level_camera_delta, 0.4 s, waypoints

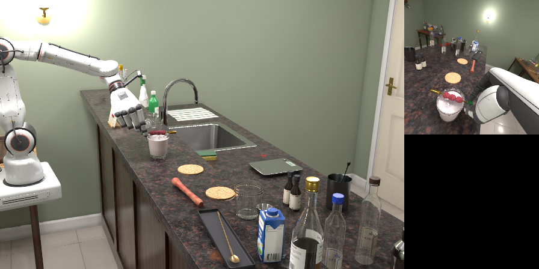R -231 530 1751, 35 94 5, 31 -7 -95, 0, tips 22 51 176, 23 82 178, 10 64 89, -14 61 79, -32 60 72. Base. Camera 647, 0 29 96, 100 -1 0

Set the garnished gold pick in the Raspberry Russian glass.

R500505500500500500499t500508497i502491497m500500500r500501500l501500500
